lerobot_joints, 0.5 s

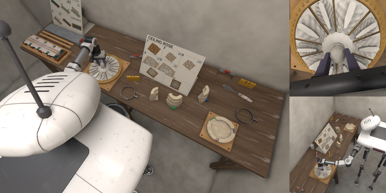R joints -90 90 90 76 90 89 164, 613 482 82, 0 0 -100, -50 86 0, 37. Torso joints 670. Base. Camera 167 -247 965, 36 29 -89, 50 -86 -7
{"j1.pos": -90.4, "j2.pos": 89.8, "j3.pos": 90.5, "j4.pos": 76.3, "j5.pos": 89.9, "j6.pos": 89.5, "j7.pos": 164.0, "grip.pos": 33, "t1.pos": 669.7, "forward.pos": 0.0, "left.pos": 0.0, "turn_left.pos": 0.0}

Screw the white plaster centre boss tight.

{"j1.pos": -90.5, "j2.pos": 89.9, "j3.pos": 90.7, "j4.pos": 76.5, "j5.pos": 89.8, "j6.pos": 89.2, "j7.pos": 143.1, "grip.pos": 41, "t1.pos": 669.7, "forward.pos": 0.1, "left.pos": -0.2, "turn_left.pos": 0.0}
